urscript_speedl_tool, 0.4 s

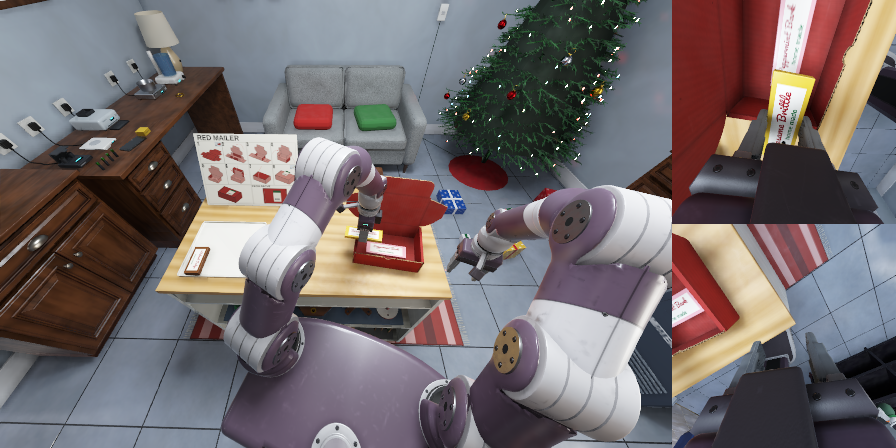R 379 615 305, 0 100 0, 91 0 -41, 60. L 97 638 464, -1 100 1, -18 0 -98, 45. Base. Head 21 52. Camera 1544, 0 78 62, 100 0 0

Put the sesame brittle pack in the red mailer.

speedl(in_tool([0.000, 0.002, 0.001, 0.00, 0.00, 0.00]), a=5) # right
rq_move(93) # right
speedl(in_tool([0.183, -0.007, 0.005, 0.00, 0.00, 0.00]), a=5) # left
rq_move(159) # left
set_base([0.000, 0.000, 0.000])
set_head([0.00, 0.00])
